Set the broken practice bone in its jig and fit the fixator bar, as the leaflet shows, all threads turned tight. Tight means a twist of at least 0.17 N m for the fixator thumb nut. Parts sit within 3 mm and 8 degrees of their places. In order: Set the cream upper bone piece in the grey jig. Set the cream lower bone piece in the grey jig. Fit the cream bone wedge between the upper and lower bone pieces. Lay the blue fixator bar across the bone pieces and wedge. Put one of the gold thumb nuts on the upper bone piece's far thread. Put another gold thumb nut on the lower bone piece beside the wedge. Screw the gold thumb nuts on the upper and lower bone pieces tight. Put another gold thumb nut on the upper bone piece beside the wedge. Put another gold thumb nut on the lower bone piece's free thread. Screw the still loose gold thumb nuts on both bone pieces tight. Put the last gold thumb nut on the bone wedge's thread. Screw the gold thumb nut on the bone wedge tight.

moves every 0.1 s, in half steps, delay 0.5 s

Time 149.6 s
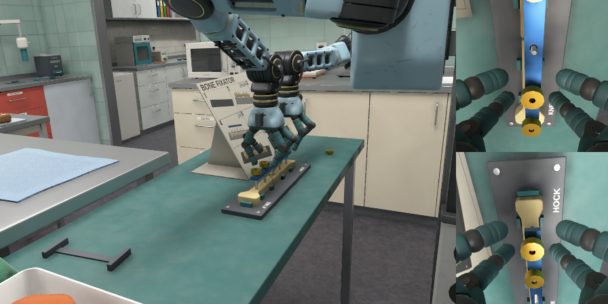C517 R540572514501600500591499458036t519474611i519526611m481526631r481474631e600513562 L522571482500600500593500462036t519526610i519474610m481474631r481526631e489475426

R488500479500350500500 L489500476501350502500e496494486
R492498477500350500500 L493500476501350502500e497492488
R498498475500350500500 L499498474500350500500e498492489
R502498474500350500500 L502498474500350500500
R508500476498350501500 L508498476500350500500
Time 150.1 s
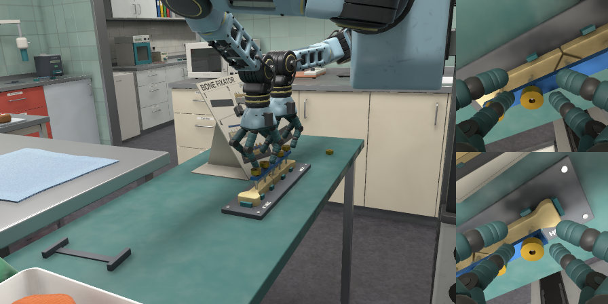C517 R536571514500600500580500560036t519474611i519526611m481526631r481474631e594509563 L517571481500600500577500564036t519526610i519474610m481474631r481526631e488475424

R510500476498350501500 L512500478500350500500
R517500479500350500500 L518500481500350500500e498498494
R520498484500352500500 L520500484500350500500
R523498487500352500500 L524500489500350500500
R524498493500350500500 L524500493499350498500
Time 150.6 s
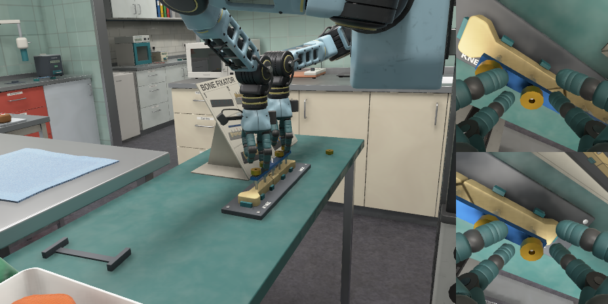C517 R534571510500600501486499599036t519474611i519526611m481526631r481474631e588506562 L516571476500600500481500598036t519526610i519474610m481474631r481526631e487473420

R525500498502350499500e502472506 L526500499499350498500e504510509
R523502502502358499500 L524502503500358500500e504510517
R517502503502398499500 L517502503500398500500e503506512
R508502502499444498500 L510502501500444500500
hold
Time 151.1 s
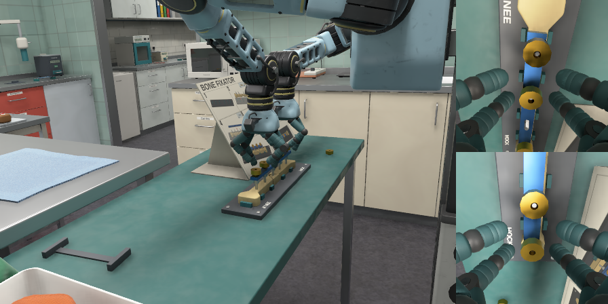C517 R537571506500600500406500535036t519474611i519526611m481526631r481474631e586503563 L519571473499600500405499530036t519526610i519474610m481474631r481526631e486473419

hold
hold
hold
Lm500510501r500490501
Lm500519494r500481494
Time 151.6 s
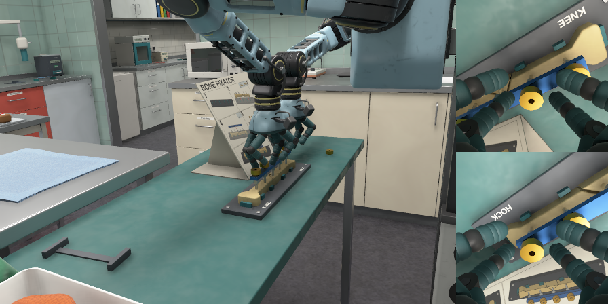C517 R541572506500600500413500451036t519474611i519526611m481526631r481474631e587499564 L523572473500600500415500447036t519526610i519474610m481474631r481526631e487475421

Lm500519494r500481494
Lm500518493r500482493
Lm500518493r500482493
hold
hold
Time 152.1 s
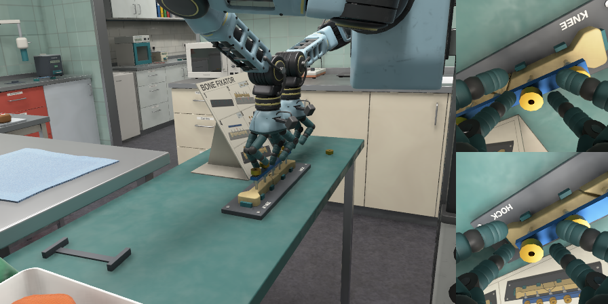C517 R541572506500600500414500449036t519474611i519526611m481526631r481474631e587499564 L523572473500600500416500445036t519526610i519474610m481478632r481522632e487475421

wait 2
Rm500491501r500509501
Rm500481494r500519494
Rm500481494r500519494
Rm500482493r500518493
Rm500482493r500518493
hold
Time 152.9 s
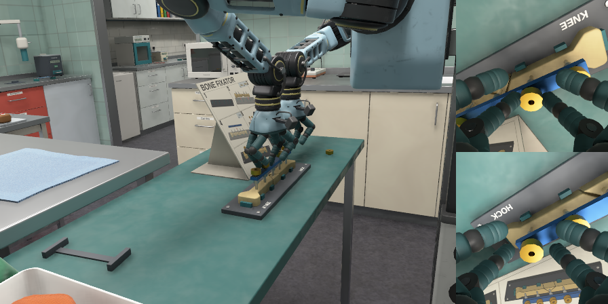C517 R541572506500600500414500449036t519474611i519526611m481526631r481474631e587499564 L523572473500600499416500445036t519526610i519474610m481482630r481517630e487475421

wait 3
R495498496501548502500 L494498494500548500500
R488498493501596502500 L486498493500596500500
R481498493500634500500 L479498495500634500500
R479498497500646500500 L477498498500646500500e498490494
R478498503500650500500 L478498503500648500500e501490497
R478498507500650500500 L478498507502650499500e501490497
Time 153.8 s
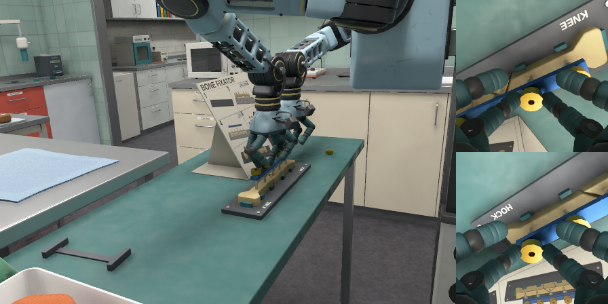C517 R541572506500600500413500450036t519474611i519526611m481517630r481483630e587499564 L523572473500600499416500446036t519526610i519474610m481482630r481517630e487475421

R482498512501650502500 L482498512502650499500
R487498516501650502500 L486498514500650500500
R491498518501650502500 L490498517501650502500
R495498521500650500500 L493498519501650502500
R500498522500650500500 L499498520502650499500e506504516
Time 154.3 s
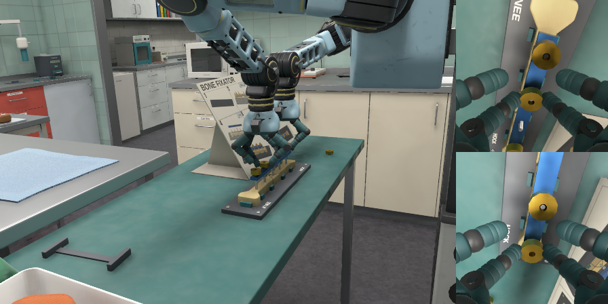C517 R536572506500600500409500540036t519474611i519526611m481517630r481483630e586503562 L519572473500600499407500536036t519526610i519474610m481482630r481517630e486474419

R505498521500650500500 L503498522502650499500e506502516
R511498519502650499500 L509498520502652499500e507502517
R514500517502650499500 L512498518500652500500
R519498514502650499500e526508502 L517498515500652500500
R521498510500650500500e528506503 L519498511500650500500
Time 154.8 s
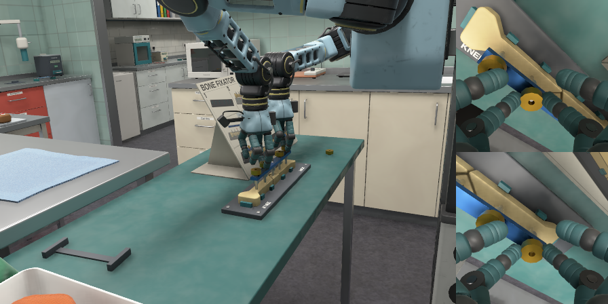C517 R534572510500600500492500600036t519474611i519526611m481517630r481483630e589507562 L516572477500600499487501599036t519526610i519474610m481483630r481517630e487474420

R523498506500650500500 L523498506502650499500
R524498500500650500500 L524498500502650499500
R524498496502650499500 L524498496502650499500
R523498492502650499500 L523498492500650500500
R522500486502650499500 L520498487500650500500e503496505
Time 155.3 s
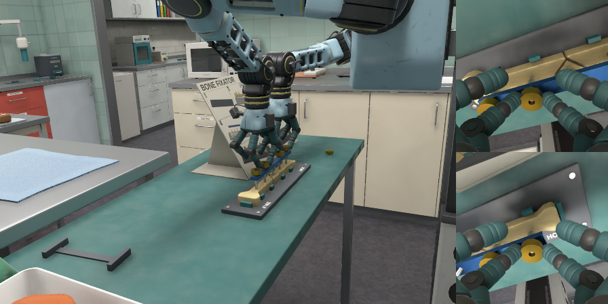C517 R536572514500600500584500554036t519474611i519526611m481517630r481483630e594510562 L518572481500600499581501558036t519526610i519474610m481483630r481517630e488475424

R519500482500650500500 L519500482500650500500e502494503
R514498478500650500500 L514500478500650500500e502490499
R510498476500650500500 L510498476500650500500
R505498475500648500500 L507498474500650500500
R500498476500640500500e497530481 L502498474498642501500
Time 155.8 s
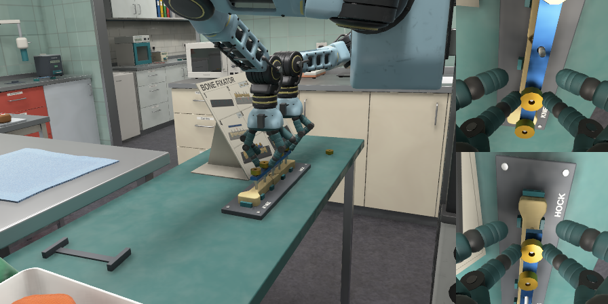C517 R541572514500600500588500452036t519474611i519526611m481517630r481483630e600513562 L522572481500600500590500456036t519526610i519474610m481483630r481517630e489476426

R499498481500600500500e496518486 L499500481498602501500
L499498488498556501500
R501498494500520500500
hold
hold
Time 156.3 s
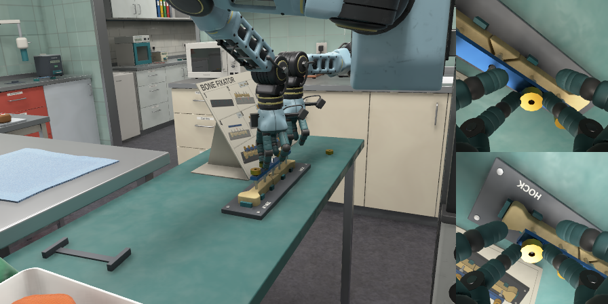C517 R543572510500600500500500400036t519474611i519526611m481517630r481483630e602519559 L525572477500600501504501400036t519526610i519474610m481483630r481517630e489474426

L502498499500500500500
hold
hold
Lm500489500r500511500
Lr500510499
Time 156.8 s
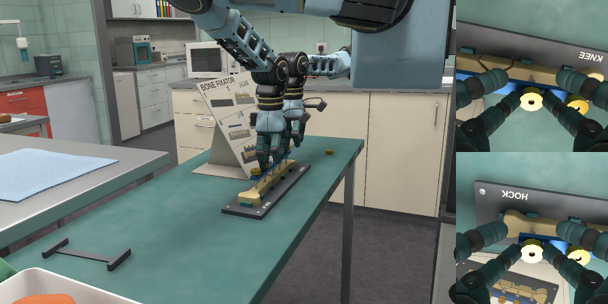C517 R543572509500600500466500406036t519474611i519526611m481517630r481483630e601521557 L525572476500600500470500405036t519526610i519474610m481483630r481517630e489473425

Lm500489499
Lm500493500r500508500
R502498499 Lm500499500r500502501
Lm500502501r500500501
Lm500503501r500498501
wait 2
Rm500511500r500489500 Lr500499500
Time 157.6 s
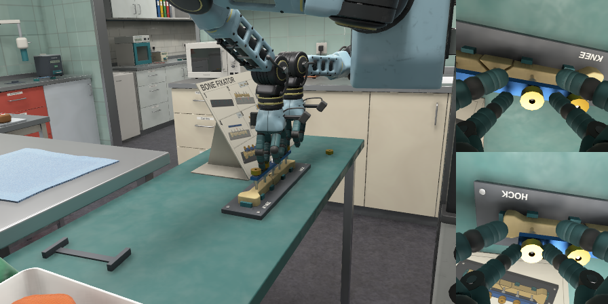C517 R543572509500600500466500406036t519474611i519526611m481517630r481483630e601521557 L525572476500600500470500405036t519526610i519474610m481472630r481526630e489473425

Rm500510499r500490499
Rr500491498
Rm500508500r500492500
Rm500502501r500498501 L501500497
Rm500500501r500501502
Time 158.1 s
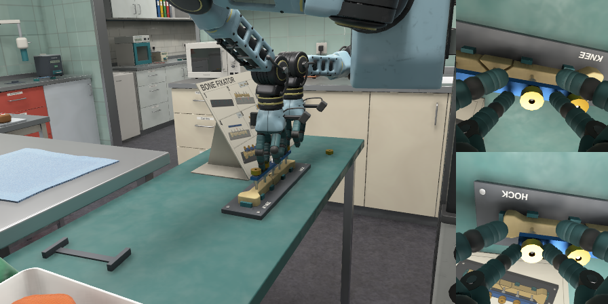C517 R543572509500600500466500406036t519474611i519526611m481517630r481483630e601521557 L525572476500600500470500405036t519526610i519474610m481474631r481526631e489473425

Rm500498501
hold
hold
R502498503500464500500 L503498505500452500500
R503496508500428500500 L502496513500404500500
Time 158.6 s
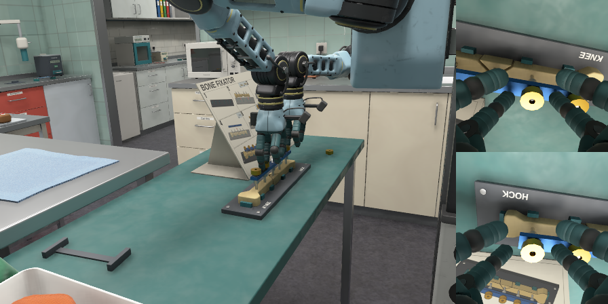C517 R543572509500600500466500406036t519474611i519526611m481528630r481472630e601521557 L525572476500600500470500405036t519526610i519474610m481474631r481526631e489473425

R501496516500390500500 L501496519502366499500
R499496520500368500500 L495496521502354499500
R495498521500356500500 L491498518502350499500e503502505
R491498518500352500500 L487498516500350500500e503500505
R486498514500350500500 L485498513500350500500
R483498511500350500500 L482498509500350500500
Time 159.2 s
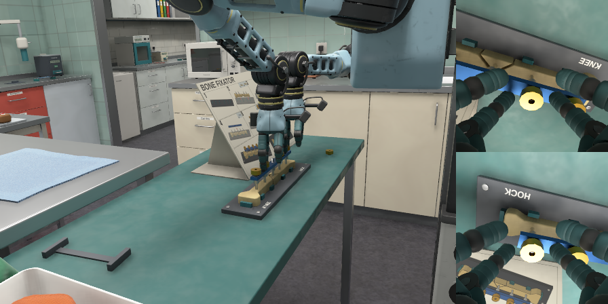C517 R543572509500600500482500402036t519474611i519526611m481526631r481474631e601520558 L525572477500600499490499400036t519526610i519474610m481474631r481526631e489473426

R481498508500350500500e480474506 L479500505501350502500
R478500503501350502500e476476504 L477500498501350502500
R477500498501350502500 L477500494501350502500
R478500493500350500500 L478500488500350500500
R479498487500350500500 L480498485500350500500
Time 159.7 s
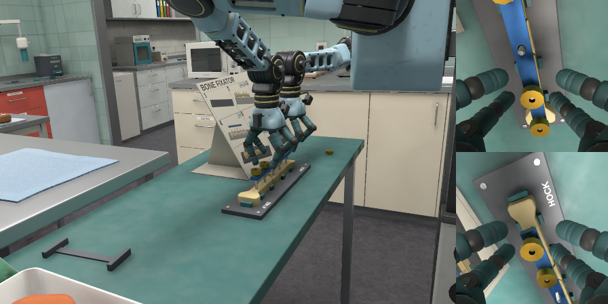C517 R541572514500600500572500431036t519474611i519526611m481526631r481474631e601514562 L523572481500600500582499443036t519526610i519474610m481474631r481526631e489474427

R482498483500350500500 L484498480500350500500
R486498478500350500500 L490498478500350500500
R490498475500350500500 L493500476500350500500e496494486
R495498475498350501500 L499500474500350500500e498492489
R499498477498350501500 L502500474500350500500e499492491
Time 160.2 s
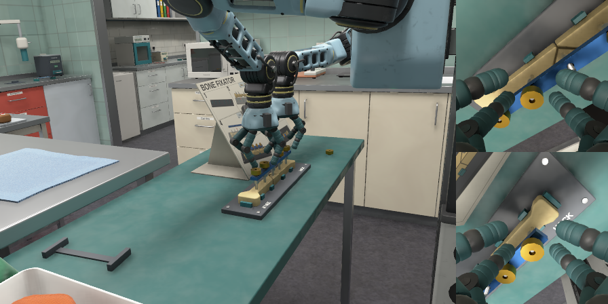C517 R537572515500600500595500531036t519474611i519526611m481526631r481474631e596510562 L518572481500600500589500545036t519526610i519474610m481474631r481526631e488474425

R506500477500350500500 L508498476500350500500
R509498477500350500500 L512498478500350500500
R514498478500350500500 L518500481499350498500
R518498481500350500500 L520500484499350498500
R522500486500350500500 L524500489499350498500e502502506
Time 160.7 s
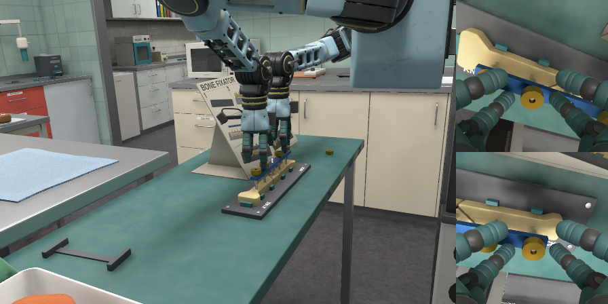C517 R534572511500600500518500598036t519474611i519526611m481526631r481474631e590508562 L516572477500600500502500600036t519526610i519474610m481474631r481526631e487473421

R522500490500350500500 L524500493500350500500
R524500496500350500500 L526500499500350500500
R524502500500358500500 L526502502500358500500
R519502499500398500500 L517502503499396498500
R510502501500444500500
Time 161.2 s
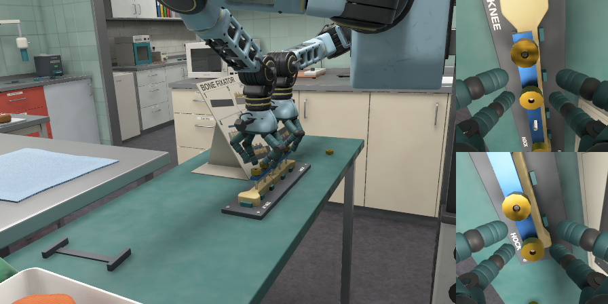C517 R536572507500600500422500562036t519474611i519526611m481526631r481474631e586505562 L518572473500600501413500550036t519526610i519474610m481474631r481526631e486473418

L504500499500480500500
L501500497
hold
L501500497500500500500
hold
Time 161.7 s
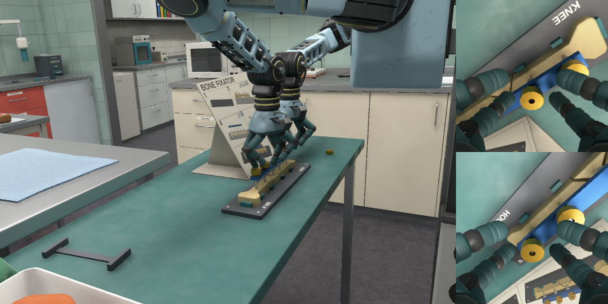C517 R540572506499600500406499466036t519474611i519526611m481526631r481474631e587500564 L523572473500600500412500453036t519526610i519474610m481474631r481526631e487475420

Lm500507500r500492500
Lm500515497r500485497
Lm500519494r500482494
Lm500518493r500482493
Lm500518493r500482493
Lm500518493r500482493
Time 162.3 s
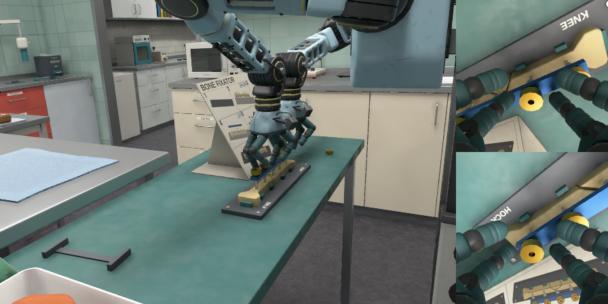C517 R540572506499600500409499458036t519474611i519526611m481526631r481474631e588500564 L523572473500600500417500445036t519526610i519474610m481475631r481526631e487475420

hold
hold
hold
hold
Rm500491501r500509501
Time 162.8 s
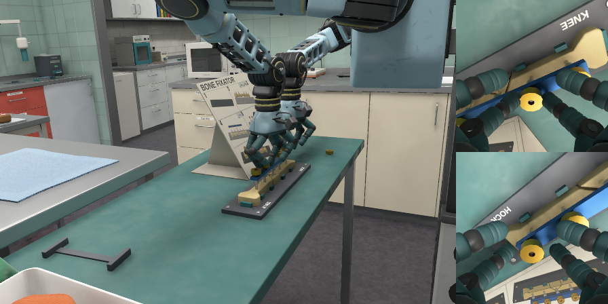C517 R540572506499600500409499458036t519474611i519526611m481526631r481474631e587500564 L523572473500600500416500445036t519526610i519474610m481482630r481517630e487475421

Rm500482494r500519494
Rm500482494r500518494
Rm500482493r500518493
Rm500482493r500518493
hold
Rr500518492
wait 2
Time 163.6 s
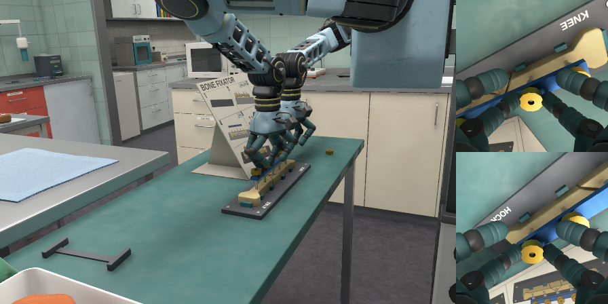C517 R540572506499600500409499458036t519474611i519526611m481517630r481483630e587500564 L523572473500600500416500445036t519526610i519474610m481482630r481517630e487475421

R495498496500548500500 L494498494500548500500e501492497
R487498494500596500500e488510493 L487498492500596500500e500488493
R481498496500634500500 L481498493500634500500e499486491
R477498501500646500500 L479498497500646500500e498488489
R477498506500650500500 L478498503501650502500e499492496
R481498511500650500500 L480498506501650502500e499494496
R485498513500650500500 L482498512501650502500e500496500
R490498517500650500500 L486498514500650500500e503502508
R493498522500650500500 L488498518500650500500e503504512
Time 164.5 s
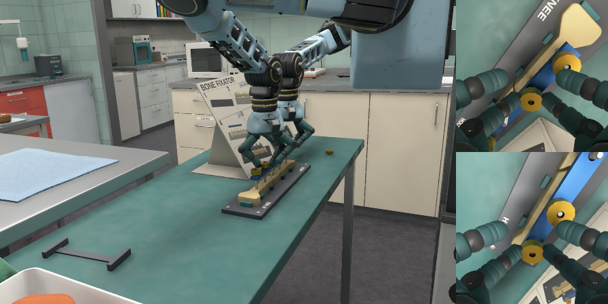C517 R538572506500600500400500509036t519474611i519526611m481517630r481483630e586502563 L521572472500600500400500493036t519526610i519474610m481482630r481517630e487474420

R497498521500650500500 L493498519500650500500e503504512
R503498522500650500500 L499498520503650501500e506508516
R507498522502650499500 L505498521503652501500e506506516
R513498520502650499500 L509498520502652499500
R516498516502650499500 L512498518500652500500
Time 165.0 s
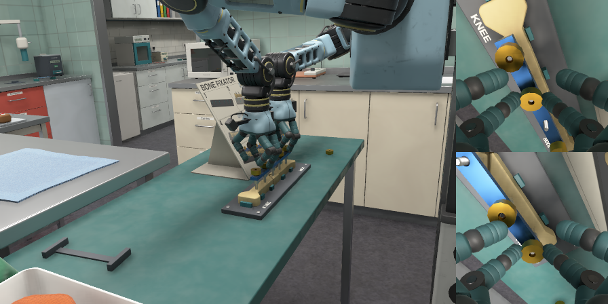C517 R534572508500600500460500592036t519474611i519526611m481517630r481483630e587506562 L516572475500600500447500585036t519526610i519474610m481482630r481517630e487473420

R521498513500650500500 L517498515500650500500
R523498509500650500500 L519498511501650502500
R526498502500650500500 L523498506502650499500
R525498498502650499500 L524498500502650499500e506500513
R525498490502650499500 L524498496500650500500
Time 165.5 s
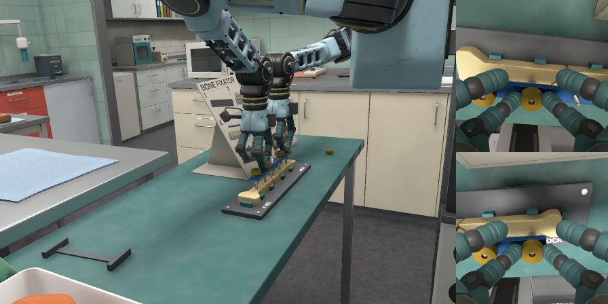C517 R535572513500600500562500578036t519474611i519526611m481517630r481483630e592509562 L516572479500600500549500587036t519526610i519474610m481483630r481517630e488474423

R523498487502650499500 L523498492500650500500
R519498482500650500500 L520498487500650500500
R517498479500650500500 L519498482500650500500
R512498475500650500500e504526488 L514498478500652500500
R508500476500648500500 L510498476500650500500e499492496
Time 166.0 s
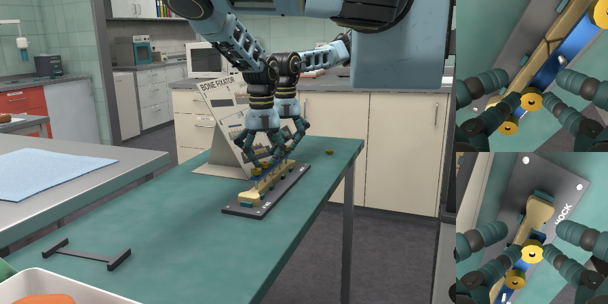C517 R539572515500600500598500482036t519474611i519526611m481517630r481483630e599512562 L521572482500600500600500498036t519526610i519474610m481483630r481517630e489475426

R503500476500638500500 L505500475500650500500e499486491
R500498478500618500500 L502500474500642500500
R499498484500580500500 L499498481500604500500
L499498488
hold
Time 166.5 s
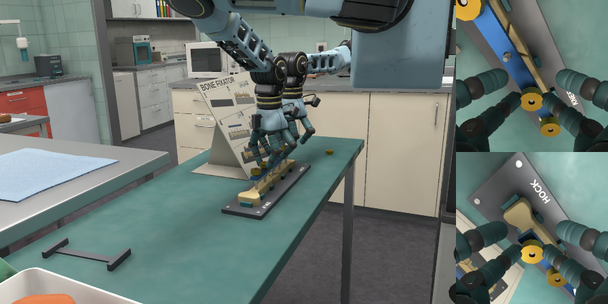C517 R543572512500600500531500405036t519474611i519526611m481517630r481483630e602517560 L525572479500600500545500411036t519526610i519474610m481483630r481517630e489475427

hold
hold
hold
L501498497500500500500m500489500r500511500
Lm500489499r500510499
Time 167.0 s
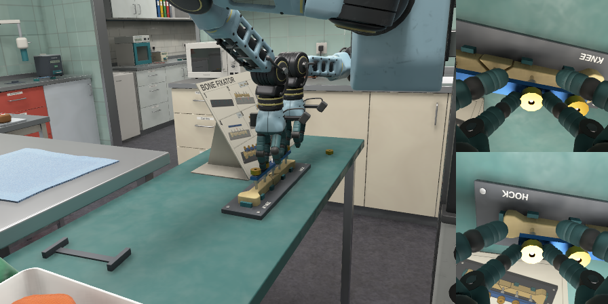C517 R543572509500600500467500406036t519474611i519526611m481517630r481483630e601522557 L525572476500600500470500404036t519526610i519474610m481483630r481517630e489473425

hold
Lm500493500r500508500
Lm500499501r500502501
Lm500502501r500500501
Lm500503501r500498501
Lr500498501
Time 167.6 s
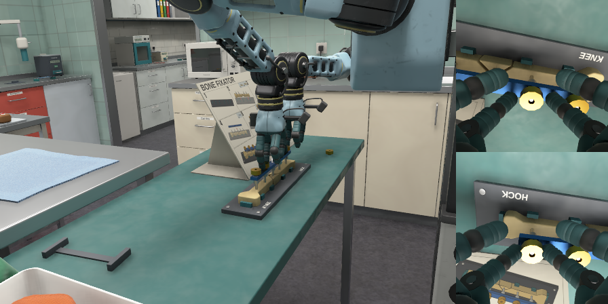C517 R543573509500600500467500406036t519474611i519526611m481517630r481483630e601522557 L525572476500600500470500405036t519526610i519474610m481475630r481524630e489473425

hold
hold
Rm500511500r500489500
Rm500510499r500490499
Rm500509498r500491498
Rm500508500r500492500
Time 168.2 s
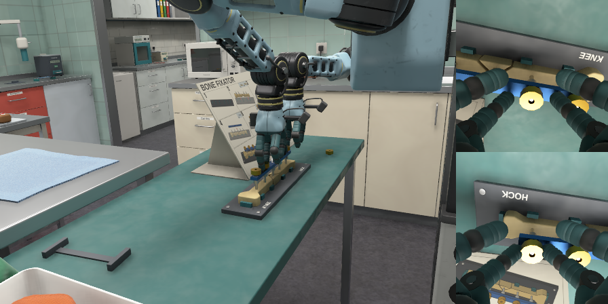C517 R543573509500600500467500406036t519474611i519526611m481517630r481483630e601522557 L525572476500600500470500405036t519526610i519474610m481474631r481526631e489473425

Rm500502501r500498501 L502500499
Rm500500502r500501502
Rm500498502
Rr500502501
Rr500501501
hold
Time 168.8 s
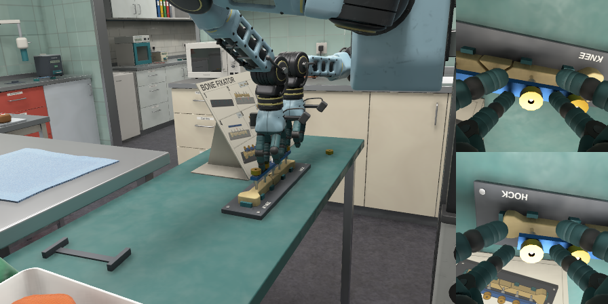C517 R543572509500600500467500406036t519474611i519526611m481526628r481473629e601522557 L525572476500600500470500405036t519526610i519474610m481474631r481526631e489473425

hold
R502496506500456500500 L503496505500452500500
R503496512500410500500 L502496513500404500500
R501496519500370500500 L501496519500366500500
R497498521500356500500 L497498521500354500500
R493498522500352500500e497460517 L491498518500350500500e504504507
R488498518500350500500 L487498516501350502500
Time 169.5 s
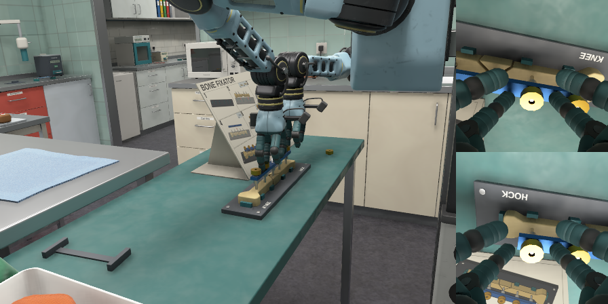C517 R543572509500600500467500405036t519474611i519526611m481526631r481474631e601522557 L525572476500600500470500405036t519526610i519474610m481474631r481526631e489473425

R484498516500350500500 L482498512501350502500
R481498511500350500500 L481500508501350502500
R478498507501350502500 L479498505502350499500
R478498500501350502500 L478498500502350499500e496498491
R478498496501350502500 L477498494500350500500
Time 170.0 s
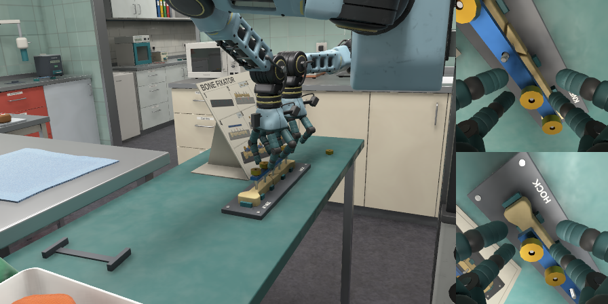C517 R542572513500600500555500417036t519474611i519526611m481526631r481474631e601517561 L524572480500600500560500420036t519526610i519474610m481474631r481526631e489474426

R479498490500350500500 L478500488501350502500
R481498486500350500500 L482500483501350502500
R483498482500350500500 L485500481501350502500
R487498477500350500500 L487498477500350500500e494496484
R492498474500350500500 L493498476500350500500e496494486
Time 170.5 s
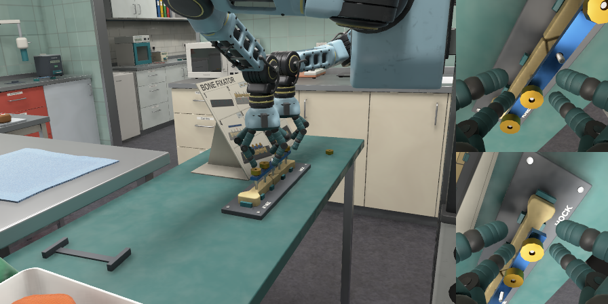C517 R538572515500600500600500509036t519474611i519526611m481526631r481474631e598511562 L520572482500600500599500515036t519526610i519474610m481474631r481526631e489475426

R497498473499350503500 L499498474500350500500e497492488
R502498474499350503500 L504500473500350500500e497496488
R508498476500350500500 L508500476500350500500e496494486
R512498478500350500500 L512500478500350500500e497500492
R515498480500350500500 L517498482500350500500e497496492
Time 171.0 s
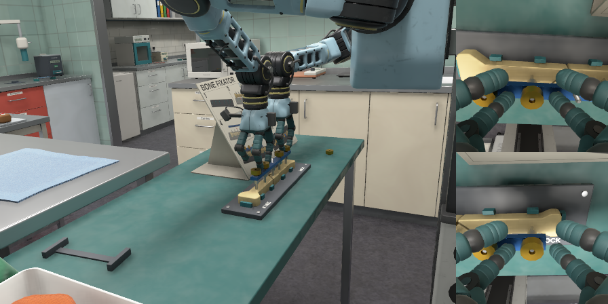C517 R534572512500600500539500592036t519474611i519526611m481526631r481474631e592509562 L516572479500600500534500594036t519526610i519474610m481474631r481526631e488474422

R519500485500350500500 L520498484500350500500e500502500
R523500487500350500500 L524500489500350500500e501504504
R524500493500350500500 L525500495500348500500e499504503
R525500498500350500500e503474508 L526502499502348499500e503510508
R523502502500358500500e504476509 L524504503502358499500e499512510
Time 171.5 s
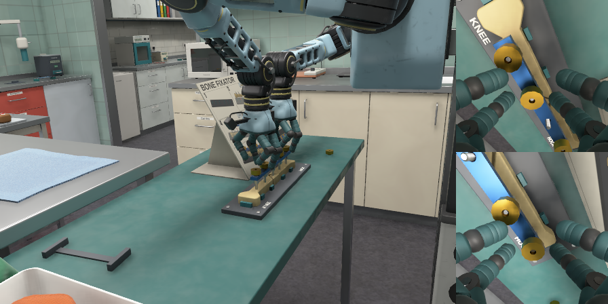C517 R535572507500600500438500578036t519474611i519526611m481526631r481474631e587506562 L517572474500600500433500575036t519526610i519474610m481474631r481526631e487472420

R517502503500398500500 L517502503500398500500
R510502501500444500500 L510502501499444498500
R504500499
hold
L501498497
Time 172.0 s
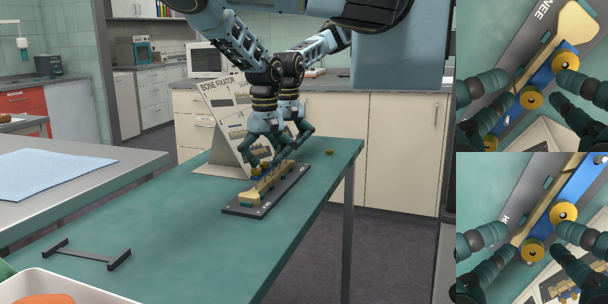C517 R539572506499600500402499482036t519474611i519526611m481526631r481474631e587502563 L521572473499600500403500476036t519526610i519474610m481474631r481526631e487473420

hold
Lm500508502r500490501
Lm500518494r500481494
Lm500519494r500481494
Lm500518493r500482493
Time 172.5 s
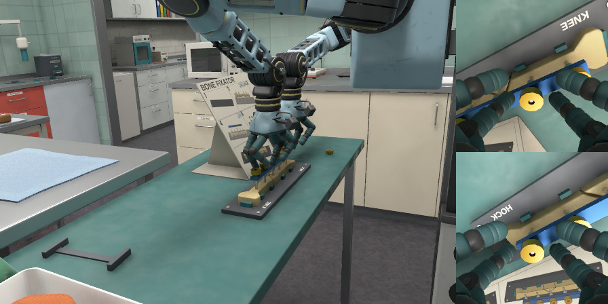C517 R541572506500600499414499449036t519474611i519526611m481526631r481474631e588499564 L523572473500600500417500445036t519526610i519474610m481474631r481526631e487474421

Lm500518493r500482493
hold
hold
hold
hold
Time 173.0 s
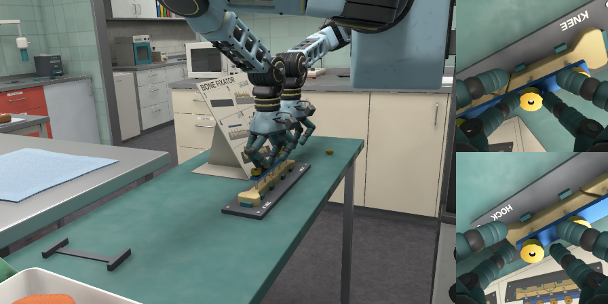C517 R541572506500600499414499450036t519474611i519526611m481526631r481474631e588499564 L523572473500600500417500445036t519526610i519474610m481482630r481517630e487474421

hold
Rm500491501r500510501
Rm500481494r500519494
Rm500481494r500519494
Rm500482493r500518493
Rm500482493r500518493
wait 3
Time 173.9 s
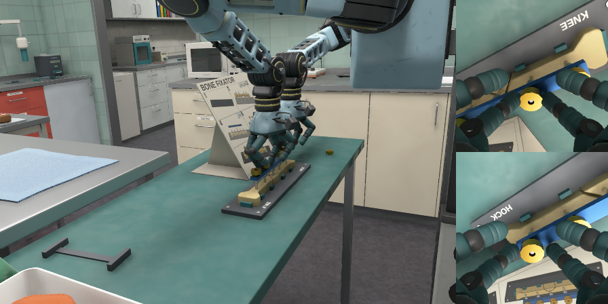C517 R541572506500600499414499450036t519474611i519526611m481519631r481482631e588499564 L523572473500600500417500445036t519526610i519474610m481482630r481517630e487474421

hold
R494498494502546499500 L495498496501546502500
R488498493502592499500 L488498493501592502500
R481498493500630500500 L481498493500630500500
R479498497500642500500 L478498496500642500500e499490491
R478498503500644500500 L478498500500644500500e501492497
R481498508500644500500 L480498506500644500500e501490497
R482498512501644502500 L482498509500644500500e501496502
R486498514501646502500 L485498513500646500500e501498502
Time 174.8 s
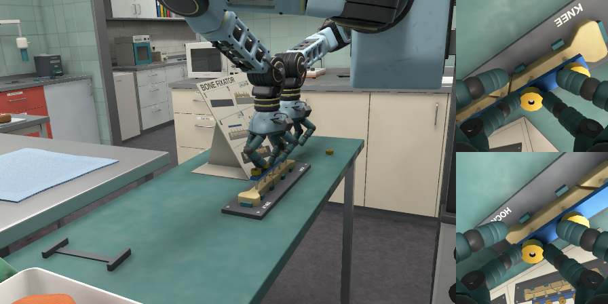C517 R540572506500600500405500468036t519474611i519526611m481517630r481483630e587500563 L522572473500600500407500463036t519526610i519474610m481482630r481517630e487474421

R491498518500646500500 L490498517501646502500e502502506
R495498521500646500500 L492498520501646502500e503506512
R500498522500644500500 L497498521500646500500e502504511
R503498522502644499500 L502498521500646500500e503504512
R509498520500644500500 L508498519502646499500e506508516
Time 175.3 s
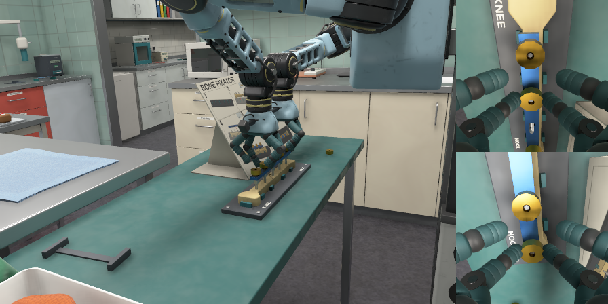C517 R535572507500600499423501564036t519474611i519526611m481517630r481483630e587505562 L517572473500600500420501560036t519526610i519474610m481482630r481517630e487472420

R512498518500644500500 L509498518502644499500e506508516
R517498515500644500500 L514498514500646500500
R519498511502646499500 L518498512500646500500
R522500507501646497500 L520498508500646500500
R524498503502646499500 L522498504500646500500
